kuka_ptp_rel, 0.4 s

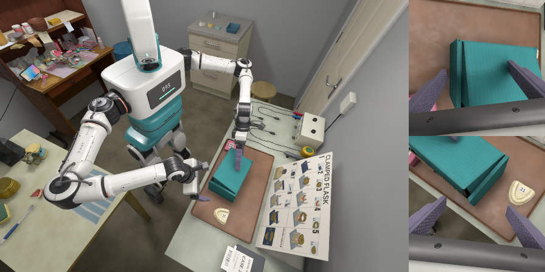R joints 90 59 -95 114 -92 57 20, 481 -157 117, 27 40 -88, 61 -78 -17, 121. L joints 84 34 -89 98 -102 62 83, 540 46 102, 29 -35 -89, 23 -88 42, 122. Torso joints 397. Base. Camera 639 -439 881, -33 51 -79, 82 58 3

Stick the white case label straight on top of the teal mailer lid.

R: PTP_REL {A1 0.03, A2 3.69, A3 -1.42, A4 1.11, A5 -9.27, A6 0.01, A7 -11.90}
R: GRIP(103.2)
L: PTP_REL {A1 -1.33, A2 0.00, A3 -0.64, A4 0.03, A5 -1.44, A6 -1.17, A7 0.34}
L: GRIP(121.7)
